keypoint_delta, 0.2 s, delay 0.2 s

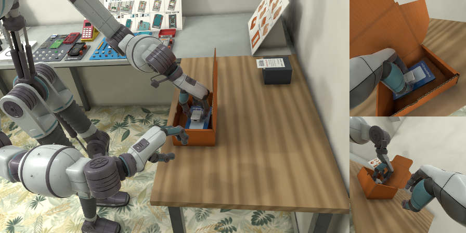R -74 657 675, 56 71 43, 56 -71 43, 39, tips 21 28 153, 30 87 155, 6 88 155. L 1 727 913, 0 100 0, -97 0 23, 17, tips 21 -32 153, 23 -83 154, 9 -55 79. Base. Camera 1531, -7 62 78, 99 11 0

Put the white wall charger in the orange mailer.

R500500500498503498503497502t500499500i500500500 L500502501515499496486499503t501486497i502514496m500500500
